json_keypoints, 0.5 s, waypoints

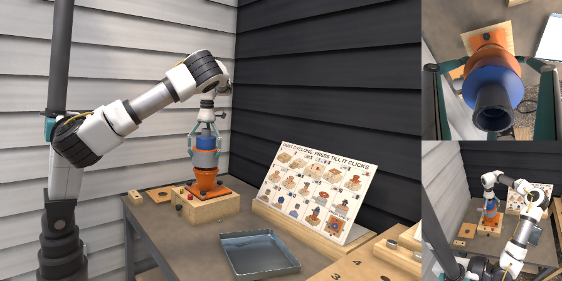R 582 -38 274, 0 0 -100, -69 -72 0, 112, tips 0 -61 199, 55 33 199, -54 32 200. Base. Camera -25 -962 579, 55 81 -22, 83 -56 4
{"arm": {"points": [581.9, -38.1, 394.1, 627.6, 9.6, 274.1, 536.6, -86.1, 274.1], "thumb": [0.0, -61.4, 199.0], "index": [54.5, 32.5, 199.5], "middle": [-53.5, 32.1, 199.5]}, "base": [0.0, 0.0, 0.000]}

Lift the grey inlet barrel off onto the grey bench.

{"arm": {"points": [474.1, -22.5, 396.5, 514.4, 19.9, 276.4, 433.6, -64.9, 276.6], "thumb": [0.0, -2.7, 186.4], "index": [-17.3, -9.7, 175.5], "middle": [17.3, -10.1, 175.6]}, "base": [-0.2, 0.1, 0.000]}
